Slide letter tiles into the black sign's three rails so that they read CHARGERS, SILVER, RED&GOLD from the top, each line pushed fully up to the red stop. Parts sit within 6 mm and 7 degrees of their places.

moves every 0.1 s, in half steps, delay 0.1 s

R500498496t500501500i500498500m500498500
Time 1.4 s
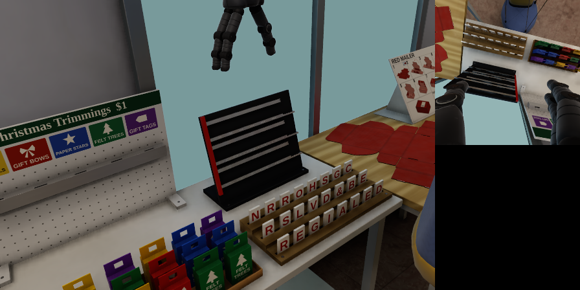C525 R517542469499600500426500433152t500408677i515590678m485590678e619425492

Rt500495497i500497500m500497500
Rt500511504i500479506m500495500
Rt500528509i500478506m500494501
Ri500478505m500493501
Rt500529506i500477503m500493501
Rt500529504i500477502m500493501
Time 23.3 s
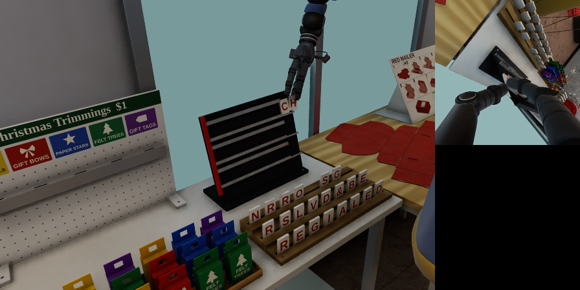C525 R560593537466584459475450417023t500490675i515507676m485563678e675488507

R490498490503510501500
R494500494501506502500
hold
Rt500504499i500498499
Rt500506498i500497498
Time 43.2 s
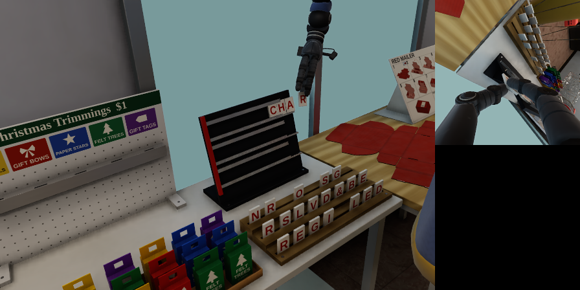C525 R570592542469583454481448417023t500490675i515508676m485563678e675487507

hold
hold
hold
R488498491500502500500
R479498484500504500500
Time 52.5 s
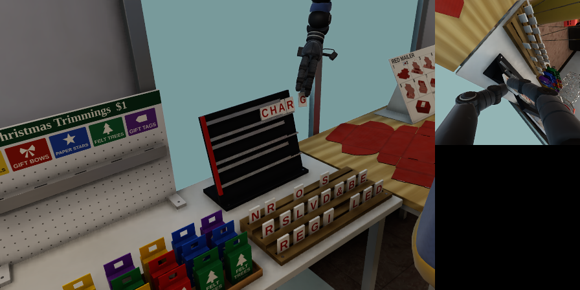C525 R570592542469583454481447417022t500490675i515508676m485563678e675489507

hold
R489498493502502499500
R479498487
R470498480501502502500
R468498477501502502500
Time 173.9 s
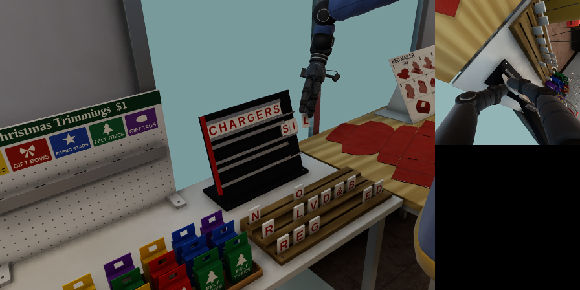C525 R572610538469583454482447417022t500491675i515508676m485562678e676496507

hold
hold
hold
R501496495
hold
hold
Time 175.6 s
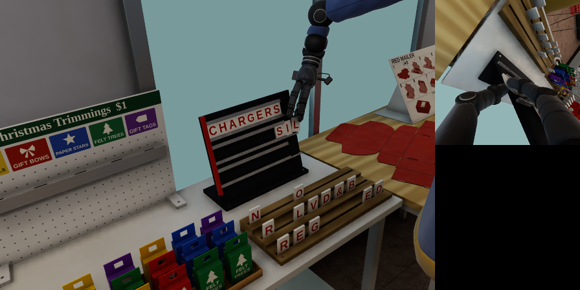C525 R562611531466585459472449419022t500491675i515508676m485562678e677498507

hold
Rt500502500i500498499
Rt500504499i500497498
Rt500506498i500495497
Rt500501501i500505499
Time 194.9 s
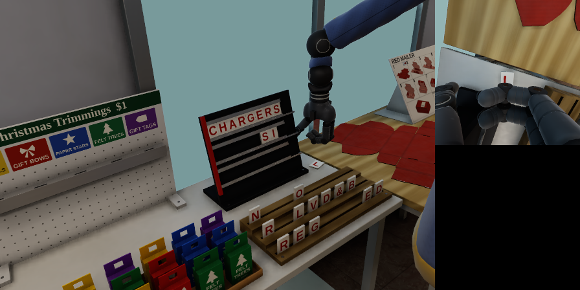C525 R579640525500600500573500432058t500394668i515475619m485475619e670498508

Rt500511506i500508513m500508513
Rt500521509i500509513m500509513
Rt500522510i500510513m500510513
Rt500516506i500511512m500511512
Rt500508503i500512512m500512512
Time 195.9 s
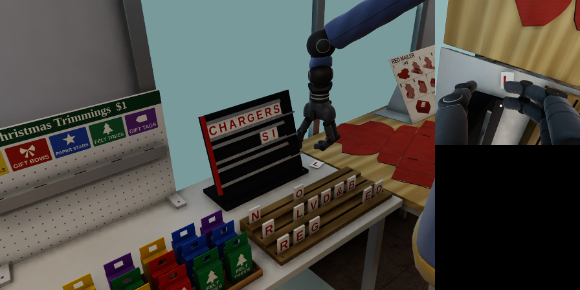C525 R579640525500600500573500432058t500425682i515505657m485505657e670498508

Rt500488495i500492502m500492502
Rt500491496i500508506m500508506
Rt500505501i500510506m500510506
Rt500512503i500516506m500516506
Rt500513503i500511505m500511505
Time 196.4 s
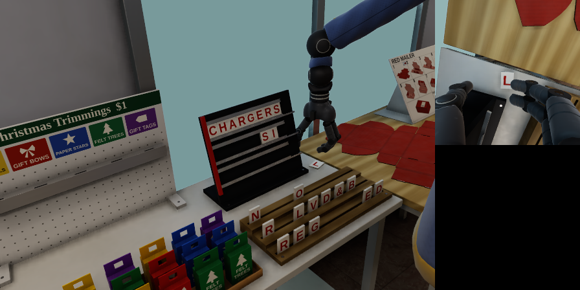C525 R579640525500600500573500432077t500419679i515518667m485518667e670498508

Rt500509501i500508504m500508504
Rt500508501i500506504m500506504
Rt500508500i500506504m500506504
Rt500510499i500505503m500505503
Rt500511498i500506503m500506503
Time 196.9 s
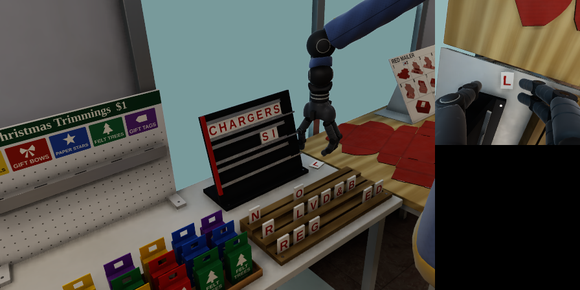C525 R579640525500600500573500432075t500436682i515533675m485533675e670498508

Rt500511498
Rt500512498i500503502m500503502
Rt500512497
Rt500510496
Rt500506497
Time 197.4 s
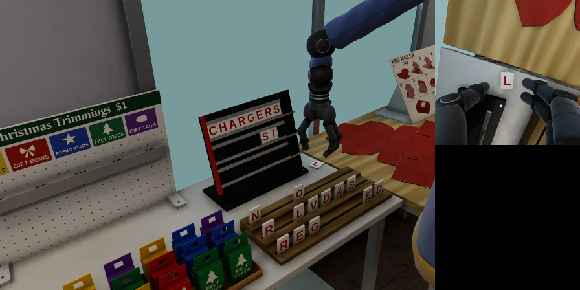C525 R579640525500600500573500432062t500454679i515539678m485539678e670498508

hold
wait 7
Rt500497501i500502501m500502501
Rt500485504i500515503m500515503
Rt500471505i500530504m500530504
Rt500459501i500544500m500544500
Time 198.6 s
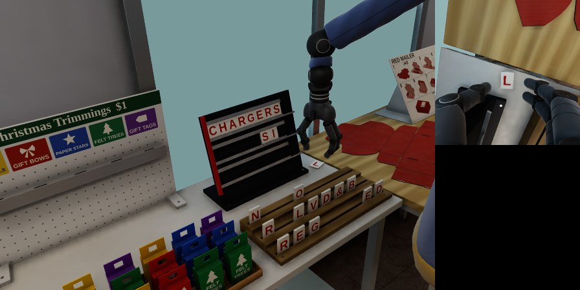C525 R579640525500600500573500432074t500451679i515547681m485547681e670498508

Rt500466497i500533497m500533497
Ri500522495m500522495
Rt500487496
hold
Rt500496499
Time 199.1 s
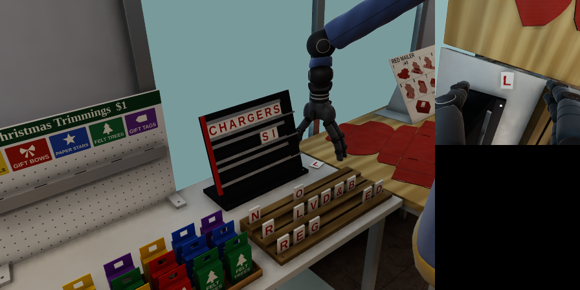C525 R579640525500600500573500432152t500409677i515589678m485589678e670498508

Rt500500498i500496500m500496500
Rt500513505i500480506m500480506
Rt500514505i500478506m500478506
Rt500515505i500478505m500478505
Rt500508502i500485502m500485502
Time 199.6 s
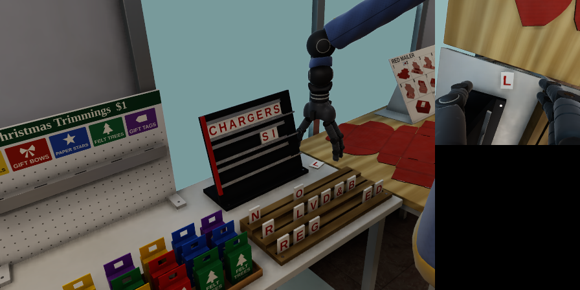C525 R579640525500600500573500432130t500418681i515571683m485571683e670498508

Rt500506501i500489500m500489500
Rt500506501i500491500m500491500
Rt500507500i500492499m500492499
Rt500507500i500493499m500493499
Rt500508500i500494499m500494499
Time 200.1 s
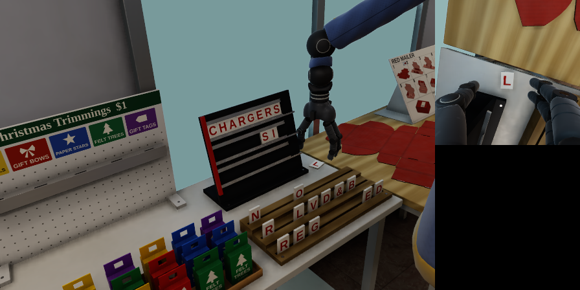C525 R579640525500600500573500432101t500430682i515554684m485554684e670498508

Rt500510499i500494498m500494498
Rt500511499i500494498m500494498
Rt500511499i500494498m500494498
R499504498t500499495i500508496m500508496
R499516498t500504495i500502497m500502497
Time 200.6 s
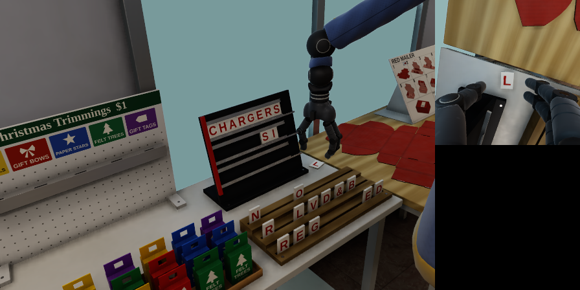C525 R579641525500600500573500432077t500445681i515545681m485545681e670498508

R500524496t500506496i500493486m500492486
R501524495t500509497i500488486m500488486
R501516497t500511491i500488484m500488484
Rt500512486i500496493m500497493
R501498497t500512484i500497495m500497495
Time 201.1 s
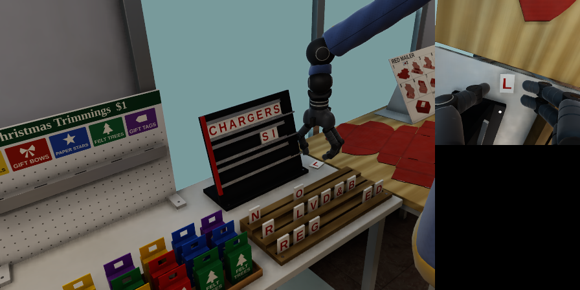C525 R579647525500600500573500432057t500456672i515535663m485535663e668501509

Rt500510496i500497499m500497499
Rt500497503i500499499m500498499
Rt500498500
Rt500500495
Rt500504496i500498499m500498499
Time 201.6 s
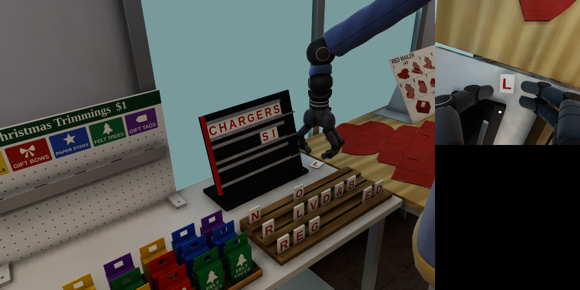C525 R579647525500600500573500432047t500463663i515533661m485532661e669501509

Rt500507499i500493498m500494498
Rt500499500i500499499m500500499
Rt500499499i500502501m500502501
Ri500504501m500504501
hold
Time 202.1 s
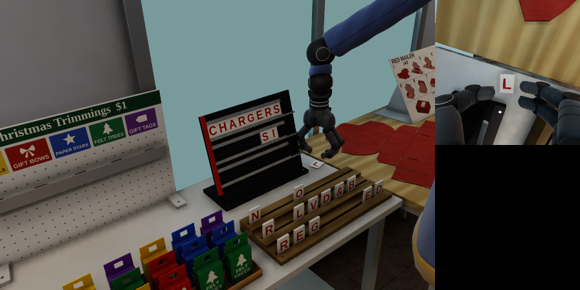C525 R579647525500600500573500432043t500466659i515532660m485531660e669501509

hold
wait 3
R499510498
R498526497501500502500
R500538496
R500540496
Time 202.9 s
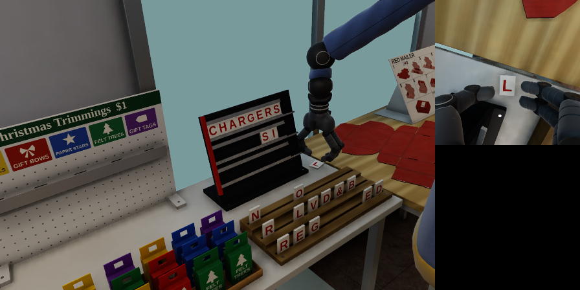C525 R579651525500600500573500432045t500466659i515533660m485533660e668502509

R498530497
R499518498
R501506497
Re494500501
hold
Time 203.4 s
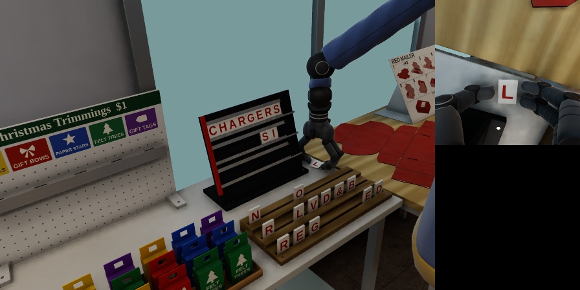C525 R579658525500600500573500432045t500466659i515533660m485533660e666507509

hold
hold
R499498498
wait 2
R501498497
R501500497
hold
Rt500499500i500499500m500499500
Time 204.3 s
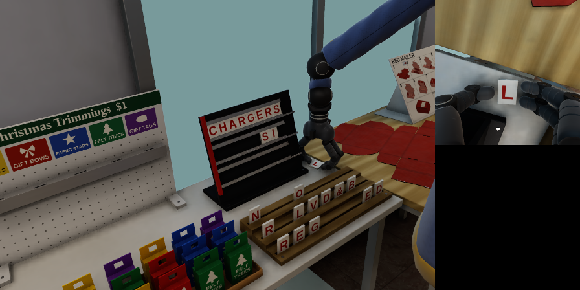C525 R579658525499600500573500432044t500466659i515533660m485533660e665506509

Rt500501499i500497499m500497499
Rt500503499i500496499m500496499
Rt500504498i500497499m500497499
Rt500502499i500499500m500499500
Ri500501500m500501500
Rt500503501i500497501m500497501
Rt500504501m500496501
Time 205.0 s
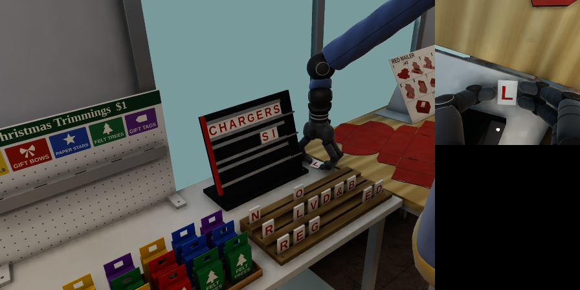C525 R579658525499600500573500432038t500469657i515530659m485530659e665506509

Rt500504501i500496501
Rt500503501i500496501m500496501
Rt500498500i500496500m500495500
Rt500499500i500499500m500499500
Rt500501499m500499499
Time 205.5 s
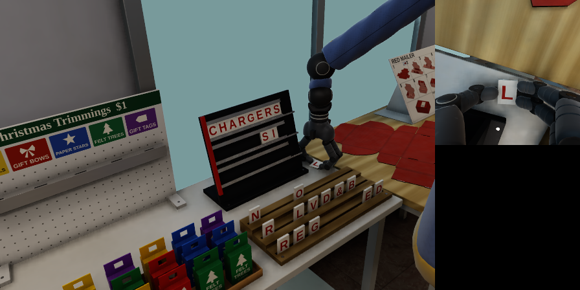C525 R579658525500600500573500432031t500472659i515526660m485525660e665506509

Rt500503499
Rt500504499i500498500m500498500
hold
hold
Rm500497499
Ri500497499
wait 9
R501492497
R499486498
R498478497
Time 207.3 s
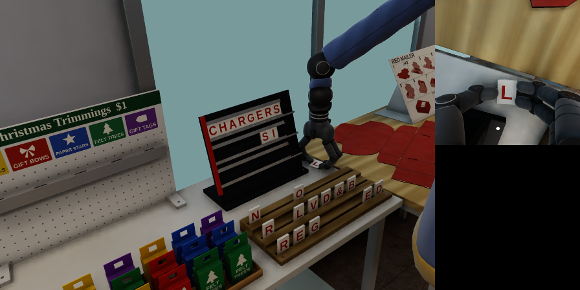C525 R579657525499600500573500432030t500472658i515525660m485525660e665506509

R500470496
R501464497
R499460498
R499460498
R499466498
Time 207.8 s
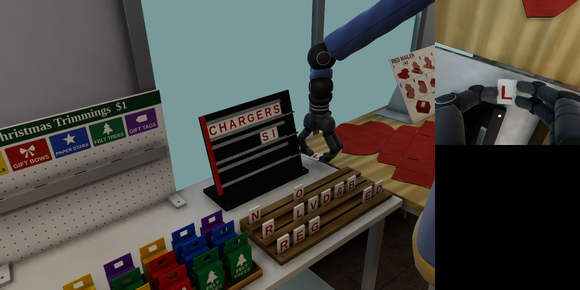C525 R579649525499600500573501432030t500472658i515525660m485525660e668503509

R499480498
R501492497
hold
hold
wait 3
R500494493504516502500
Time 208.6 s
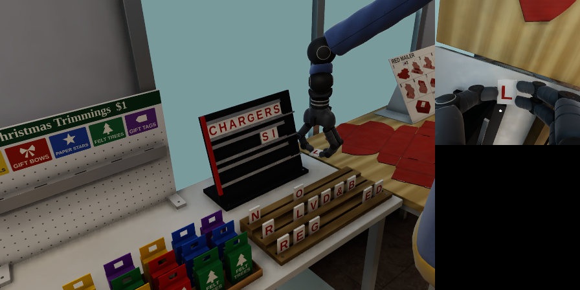C525 R579646525499600500573500432030t500472658i515525660m485525660e670501509

R500490488507530505500
R502488487508536507500e522500494
R502490487507536508500e522500494
R500490488507536508500
R500490488507536508500
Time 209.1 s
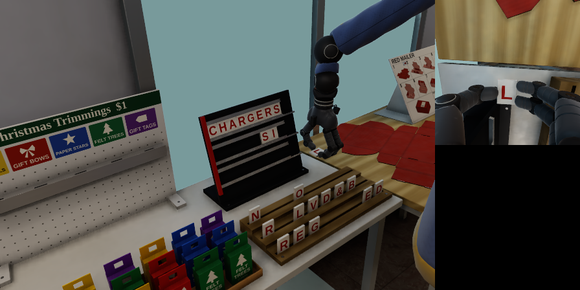C525 R580644523495600507550508414030t500472658i515525660m485525660e675501507

R500488488505534509500
R502492487505536509500
R500490488505536509500
R499490487506534510500
R500490488504534511500
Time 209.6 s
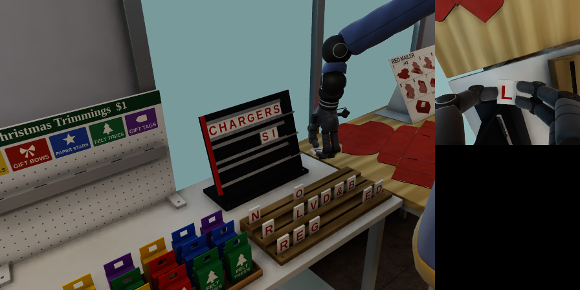C525 R579642521490599514517516403030t500472658i515525660m485525660e681503505

R500490488504536511500
R500490488504534511500e521504492
R502490487503534512500e520502491
R500488488504534514500e525502490
R500490488504534514500
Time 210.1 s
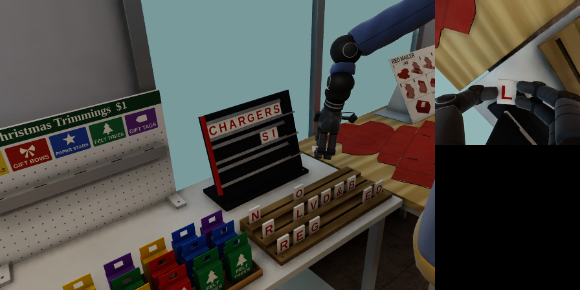C525 R580640519485596522482519403030t500472658i515525660m485525660e687504503

R500490488504534514500
R498490489502534515500
R498490489502534515500
R500490488502534515500
R499490487500532516500
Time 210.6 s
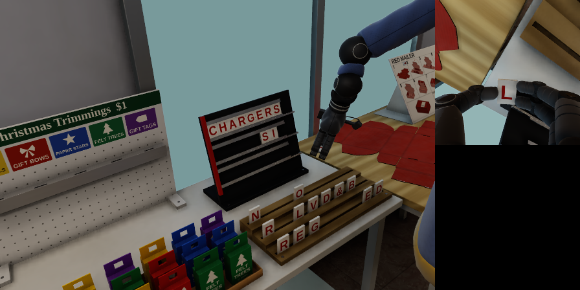C525 R579638517481593530449516415030t500472658i515525660m485525660e692506501

R498488489501532518500
R499488491501532518500
R500490488501532518500e518500492
R498490489499532519500
R497488490499532519500
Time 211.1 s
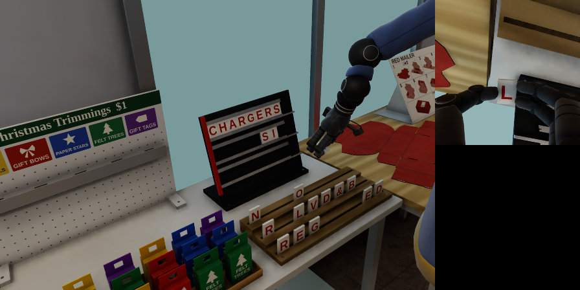C525 R579636515476590537424506436030t500472658i515525660m485525660e697507499

R498488489499532519500
R498488489500532521500
R498488489499530522500
R500490488499530522500
R499488491499530522500
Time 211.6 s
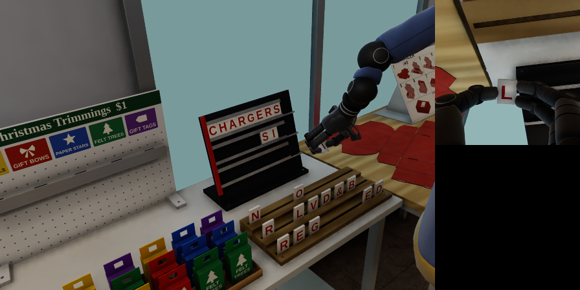C525 R579633513471585544408489461030t500472658i515525660m485525660e702509496

R497488490497530523500
R496488493497528523500
R498488492497528523500
R498488489497530523500e516504491
R497488490498528524500e513500490
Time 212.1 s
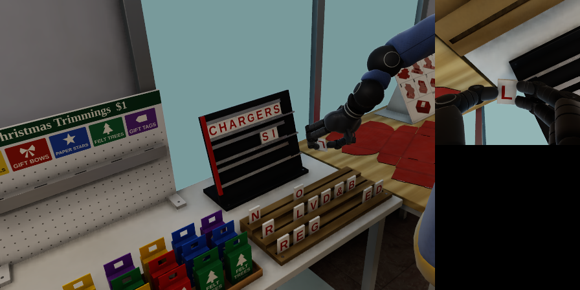C525 R578631511467580550406468489030t500472658i515525660m485525660e706511494

R496488493498526524500e519500489
R497486495496528525500e520506486
R498488492494528526500
R497488490496526525500
R496486493496526525500
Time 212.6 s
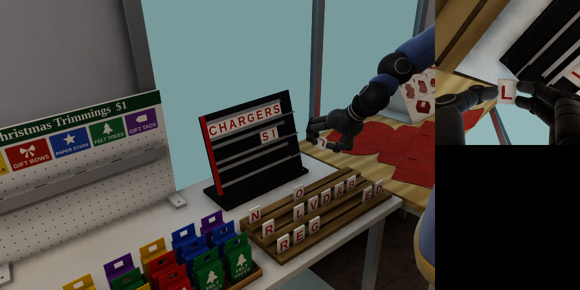C525 R577628510463574556417447516030t500472658i515525660m485525660e709512492

R494486494494524526500
R497488495495524528500
R497488495495524528500
R497488495495524528500
R495486496495524528500
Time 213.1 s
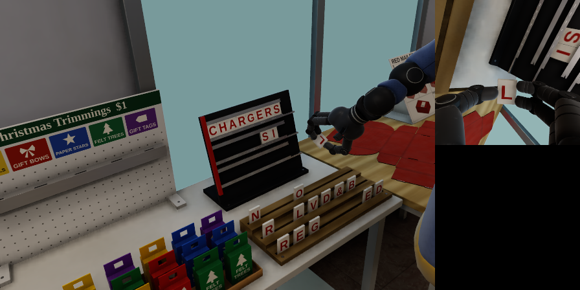C525 R576625509459567562439430537030t500472658i515525660m485525660e712515489

R494488494494524529500
R494490497494520526500
R496492498498512517500
hold
hold
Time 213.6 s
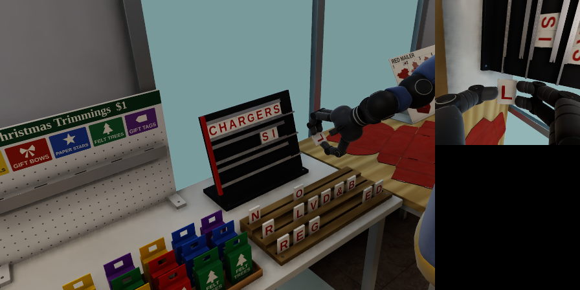C525 R575623509457562566462421549030t500472658i515525660m485525660e713518488

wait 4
R500498496
hold
hold
hold
R496494498497510511500
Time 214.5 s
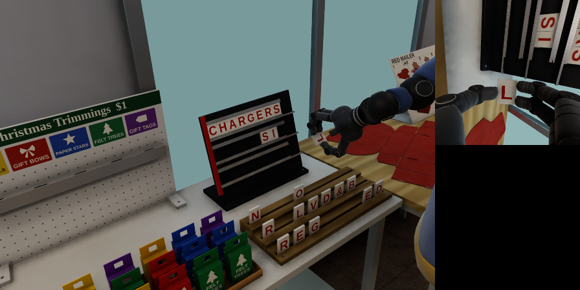C525 R575623509457561566462421549030t500472658i515525660m485525660e713519488

R494490497493520525500e494510501
R494488497492522530500e492514502
R495488499495520531500e492516502
R495490499495520531500
R496488500493520532500
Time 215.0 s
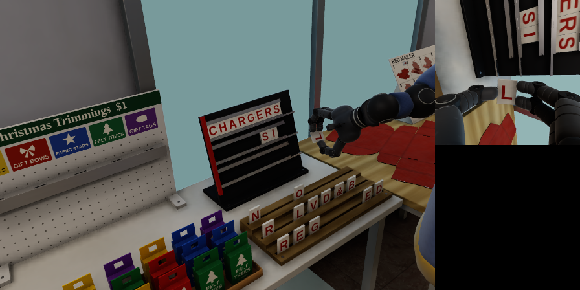C525 R574621509454556569487419557030t500472658i515525660m485525660e710522489

R496488500493520532500
R495490499493520532500
R493490500493518532500
R493490500493518532500
R493492500493518532500
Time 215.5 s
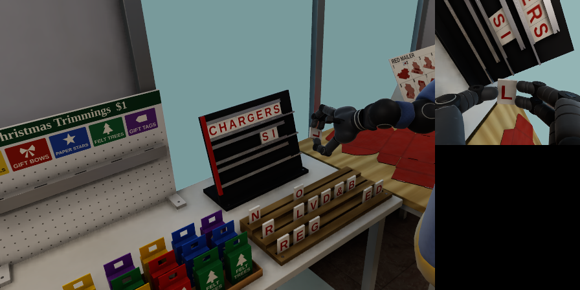C525 R572619510452548573522426563030t500472658i515525660m485525660e707529490

R493490500493516532500e483520503
R496490500493516532500
R494490501491516533500
R493490500491514533500
R495490499491514533500
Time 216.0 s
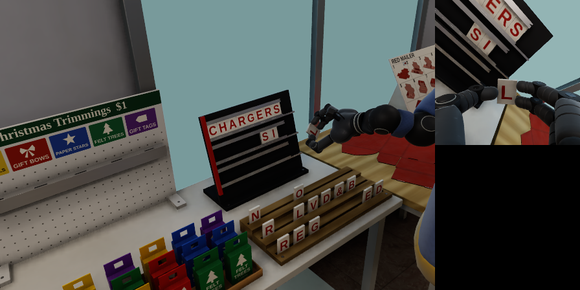C525 R571617511450540577552443564030t500472658i515525660m485525660e703535490

R495490499492514535500
R493492500492514535500
R491490501491512533500e498526492
R493492500491510533500e512532481
R494492501492510535500e519538473
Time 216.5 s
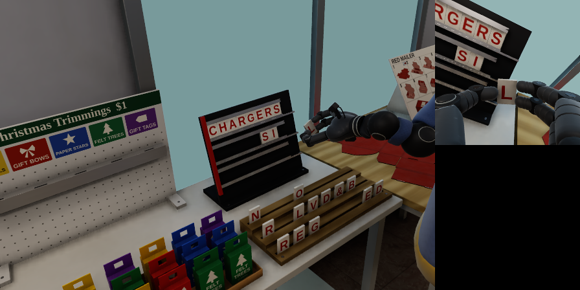C525 R569615512448531580574470560030t500472658i515525660m485525660e701542489

R492492502491510533500e518538471
R484492509492508530500e513532479
R479494516493506525500e505524485
R477500525e500510496
R477506525e493500504
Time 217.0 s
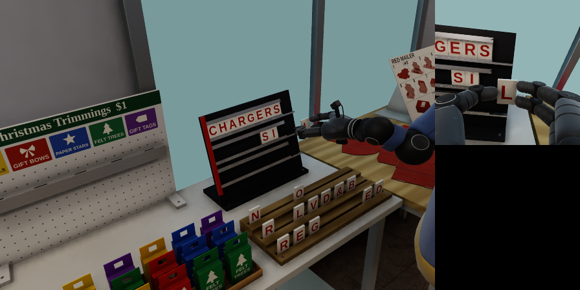C525 R565613515447522582584498555030t500472658i515525660m485525660e703552483

R487504514
R497498502500500500500
hold
hold
hold
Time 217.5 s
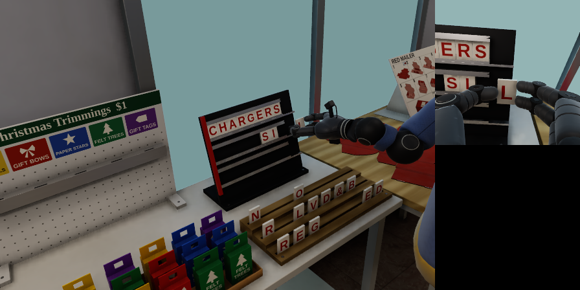C525 R563615519447522582584499554030t500472658i515525660m485525660e702553483

hold
hold
R495498503
R492500509
R489500513
R489500513
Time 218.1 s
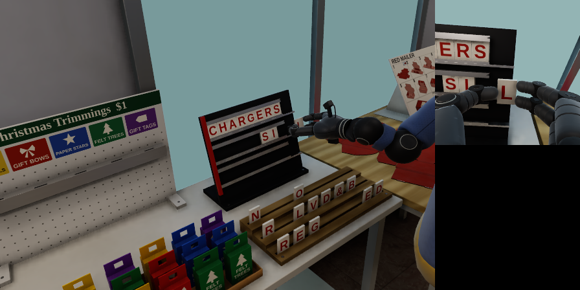C525 R562615521447522582584499554030t500472658i515525660m485525660e701553484

R488500511500498500500
R490500510
R492500509
R493500508
R494500506
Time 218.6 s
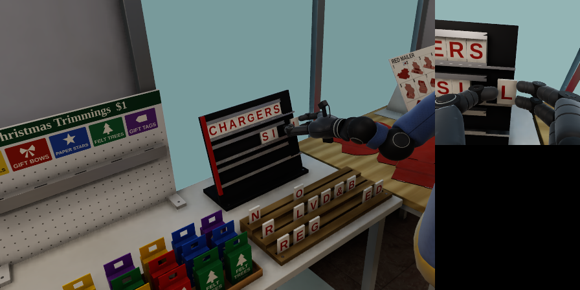C525 R559616525447522582584499555030t500472658i515525660m485525660e700553484

R495498503
hold
hold
hold
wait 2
R499498498
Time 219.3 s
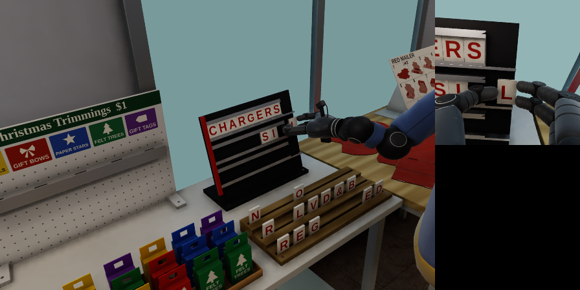C525 R558616526447522582584499555030t500472658i515525660m485525660e700553485

hold
hold
R499496498
hold
hold
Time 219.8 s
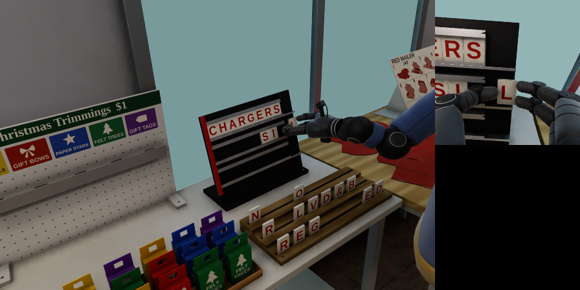C525 R558616526447522582584499555030t500472658i515525660m485525660e700553485

hold
R499498498501500502500
hold
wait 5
R500498496
hold
